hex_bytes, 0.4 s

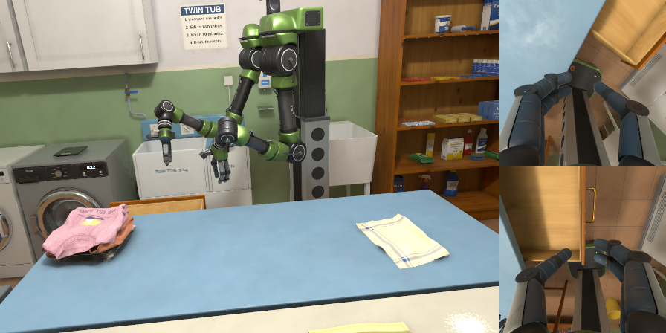R -409 456 1571, -5 100 -2, -18 1 98, 32, tips 0 -25 145, 12 24 146, -12 24 146. L -150 476 1359, -8 99 13, -51 -16 85, 33, tips 0 25 146, 12 -24 146, -12 -24 146. Base. Camera 1458, -2 31 95, 100 6 0

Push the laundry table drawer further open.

800805800800800800BE58008008008008008008008008007FE805800800800800BCB80080080080080080080080080082C77C674
